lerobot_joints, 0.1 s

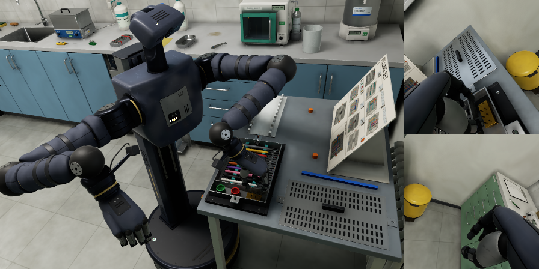R joints 107 88 -83 118 83 -79 31, 459 -401 1083, 0 0 -100, 100 0 0, 5, tips 15 33 124, 16 61 125, 6 44 74, -10 40 66, -21 39 59. L joints 103 8 -106 106 68 -94 125, 489 -12 941, 0 0 -100, -89 -45 0, 20, tips 15 -22 124, 15 -70 126, 7 -44 74, -10 -40 66, -21 -39 60. Torso joints 652. Base. Camera 924 -531 1707, -62 48 -61, 68 72 -13
{"right_j1.pos": 107.1, "right_j2.pos": 87.9, "right_j3.pos": -83.1, "right_j4.pos": 117.9, "right_j5.pos": 83.2, "right_j6.pos": -78.6, "right_j7.pos": 30.6, "right_grip.pos": 5, "right_thumb_x.pos": 15.0, "right_thumb_y.pos": 32.6, "right_thumb_z.pos": 124.5, "right_index_x.pos": 15.7, "right_index_y.pos": 61.1, "right_index_z.pos": 125.1, "right_middle_x.pos": 6.2, "right_middle_y.pos": 43.5, "right_middle_z.pos": 74.1, "right_ring_x.pos": -9.7, "right_ring_y.pos": 40.1, "right_ring_z.pos": 66.0, "right_little_x.pos": -21.1, "right_little_y.pos": 39.3, "right_little_z.pos": 59.5, "left_j1.pos": 103.0, "left_j2.pos": 8.3, "left_j3.pos": -105.8, "left_j4.pos": 105.8, "left_j5.pos": 68.0, "left_j6.pos": -93.9, "left_j7.pos": 124.6, "left_grip.pos": 21, "left_thumb_x.pos": 14.8, "left_thumb_y.pos": -21.8, "left_thumb_z.pos": 124.5, "left_index_x.pos": 14.8, "left_index_y.pos": -70.2, "left_index_z.pos": 125.9, "left_middle_x.pos": 6.6, "left_middle_y.pos": -43.7, "left_middle_z.pos": 74.2, "left_ring_x.pos": -9.5, "left_ring_y.pos": -39.7, "left_ring_z.pos": 66.0, "left_little_x.pos": -21.5, "left_little_y.pos": -39.1, "left_little_z.pos": 59.7, "t1.pos": 652.3, "forward.pos": 0.0, "left.pos": 0.0, "turn_left.pos": 0.0}

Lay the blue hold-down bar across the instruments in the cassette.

{"right_j1.pos": 107.0, "right_j2.pos": 87.9, "right_j3.pos": -83.2, "right_j4.pos": 117.9, "right_j5.pos": 83.1, "right_j6.pos": -78.6, "right_j7.pos": 30.5, "right_grip.pos": 5, "right_thumb_x.pos": 15.1, "right_thumb_y.pos": 32.4, "right_thumb_z.pos": 124.5, "right_index_x.pos": 15.6, "right_index_y.pos": 61.1, "right_index_z.pos": 125.0, "right_middle_x.pos": 6.1, "right_middle_y.pos": 44.1, "right_middle_z.pos": 73.2, "right_ring_x.pos": -9.7, "right_ring_y.pos": 40.7, "right_ring_z.pos": 65.2, "right_little_x.pos": -20.9, "right_little_y.pos": 39.3, "right_little_z.pos": 59.5, "left_j1.pos": 103.6, "left_j2.pos": 9.6, "left_j3.pos": -104.9, "left_j4.pos": 104.0, "left_j5.pos": 70.4, "left_j6.pos": -96.8, "left_j7.pos": 126.8, "left_grip.pos": 15, "left_thumb_x.pos": 14.8, "left_thumb_y.pos": -25.8, "left_thumb_z.pos": 124.5, "left_index_x.pos": 14.8, "left_index_y.pos": -64.2, "left_index_z.pos": 125.9, "left_middle_x.pos": 5.6, "left_middle_y.pos": -43.7, "left_middle_z.pos": 74.2, "left_ring_x.pos": -9.5, "left_ring_y.pos": -40.7, "left_ring_z.pos": 66.0, "left_little_x.pos": -20.5, "left_little_y.pos": -39.1, "left_little_z.pos": 59.7, "t1.pos": 652.3, "forward.pos": 0.0, "left.pos": 0.0, "turn_left.pos": 0.0}
